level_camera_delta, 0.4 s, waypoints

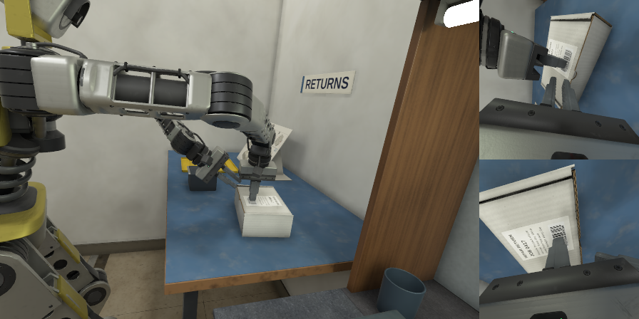R 74 307 719, -2 98 17, -99 0 -13, 0. L 13 269 734, 82 57 10, -57 82 -7, 13. Base. Camera 1174, 3 25 97, 100 -10 0

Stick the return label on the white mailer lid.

R500490500500500500500 L500501500 B500500500
